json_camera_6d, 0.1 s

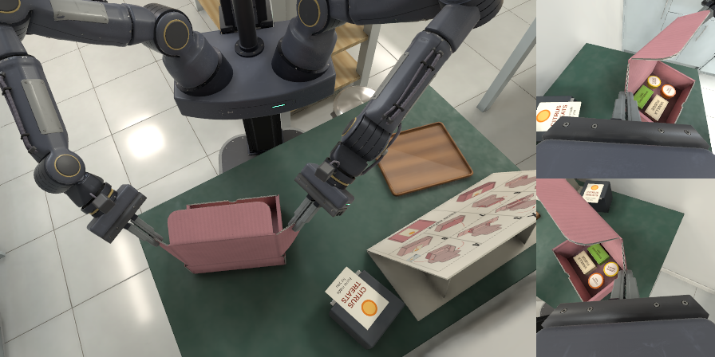R -240 129 745, 63 63 45, -50 78 -38, 2. L 59 95 737, -55 77 33, -64 -64 42, 2. Base. Camera 886, -8 -48 -87
{"right": {"position": [-0.240, 0.129, 0.745], "rotation": [0.592, -0.010, -0.806, -0.504, 0.776, -0.380], "gripper": 0.002}, "left": {"position": [0.059, 0.095, 0.737], "rotation": [-0.529, -0.021, -0.848, -0.643, -0.643, 0.417], "gripper": 0.002}, "base": [0.000, 0.000, 0.000]}

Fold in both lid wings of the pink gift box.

{"right": {"position": [-0.235, 0.124, 0.748], "rotation": [0.533, 0.081, -0.842, -0.625, 0.709, -0.327], "gripper": 0.000}, "left": {"position": [0.051, 0.091, 0.742], "rotation": [-0.475, 0.049, -0.879, -0.743, -0.558, 0.371], "gripper": 0.000}, "base": [0.000, 0.000, 0.000]}
